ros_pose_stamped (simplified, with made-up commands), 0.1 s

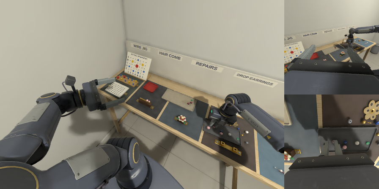R 559 -17 33, 0 0 -100, 36 -93 0, 17. L 183 366 321, 95 -30 -11, -32 -94 -12, 110. Base. Camera 28 57 645, 48 49 -73, 71 -70 0
right_pose: {position: {x: 0.5592, y: -0.0169, z: 0.0334}, orientation: {x: 0.983, y: 0.184, z: -0.001, w: 0.001}}
right_gripper: {position: 0.0175}
left_pose: {position: {x: 0.1832, y: 0.3663, z: 0.3206}, orientation: {x: 0.726, y: -0.159, z: 0.666, w: 0.064}}
left_gripper: {position: 0.1100}
base: {forward: 0.0000, left: 0.0000, turn_left: 0.000}

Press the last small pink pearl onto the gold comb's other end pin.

right_pose: {position: {x: 0.5581, y: -0.0250, z: 0.0329}, orientation: {x: 0.983, y: 0.184, z: -0.001, w: 0.001}}
left_pose: {position: {x: 0.1831, y: 0.3663, z: 0.3206}, orientation: {x: 0.726, y: -0.159, z: 0.666, w: 0.064}}
base: {forward: -0.0002, left: 0.0000, turn_left: 0.000}
